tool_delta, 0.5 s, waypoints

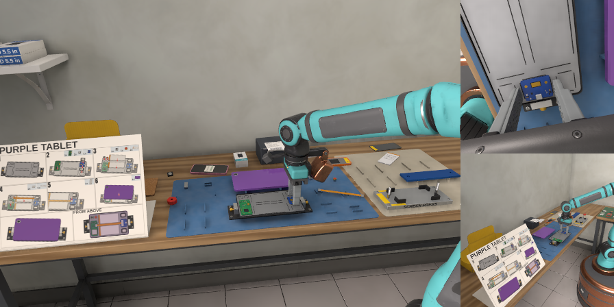R 171 571 864, -1 100 0, -8 0 100, 44. Base. Camera 614, -2 43 90, 100 5 0

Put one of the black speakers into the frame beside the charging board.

R644603463500499435485 B500500500
